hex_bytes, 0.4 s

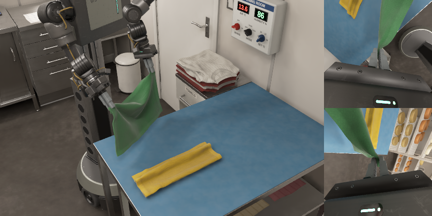R -251 825 1190, 53 73 -44, 67 -68 -31, 10. L -88 825 1489, 26 95 -16, -83 30 47, 6. Base. Camera 1959, -2 58 82, 100 4 0

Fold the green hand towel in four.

800800800800800800F2E7FE804800800800800EF27FF8007FD
